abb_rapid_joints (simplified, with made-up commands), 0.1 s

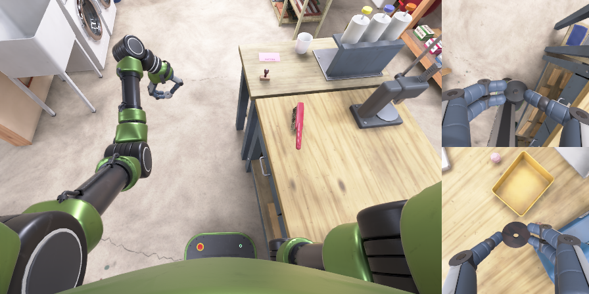R joints 92 -12 120 30 -78 114, 106 -600 1038, -13 -22 -97, -87 49 0, 38, tips 0 -28 145, 12 28 146, -12 27 146. L joints 5 36 75 39 -98 114, 686 200 1139, 0 0 -100, 31 -95 0, 24, tips 0 20 128, 12 -21 132, -12 -21 131. Torso joints 816. Base. Camera 97 -2 1802, 46 -1 -89, -2 -100 0
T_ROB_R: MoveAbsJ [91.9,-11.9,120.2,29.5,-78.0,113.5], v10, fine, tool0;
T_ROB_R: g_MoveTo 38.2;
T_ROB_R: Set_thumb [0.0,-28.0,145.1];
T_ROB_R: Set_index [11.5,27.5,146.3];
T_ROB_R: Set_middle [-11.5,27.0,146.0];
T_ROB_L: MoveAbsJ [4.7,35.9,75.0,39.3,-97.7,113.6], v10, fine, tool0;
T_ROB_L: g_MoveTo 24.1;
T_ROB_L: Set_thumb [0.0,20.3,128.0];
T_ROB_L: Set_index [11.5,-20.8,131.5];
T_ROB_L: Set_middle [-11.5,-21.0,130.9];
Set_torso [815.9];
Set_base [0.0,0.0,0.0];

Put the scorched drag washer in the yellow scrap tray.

T_ROB_R: MoveAbsJ [96.9,-6.1,110.2,28.7,-72.5,109.4], v400, fine, tool0;
T_ROB_R: g_MoveTo 23.5;
T_ROB_R: Set_thumb [0.0,-14.8,142.0];
T_ROB_R: Set_index [11.5,16.3,144.1];
T_ROB_R: Set_middle [-11.5,16.3,143.2];
T_ROB_L: g_MoveTo 9.1;
T_ROB_L: Set_thumb [0.0,11.7,123.5];
T_ROB_L: Set_index [11.5,-15.4,129.7];
T_ROB_L: Set_middle [-11.5,-13.6,127.4];
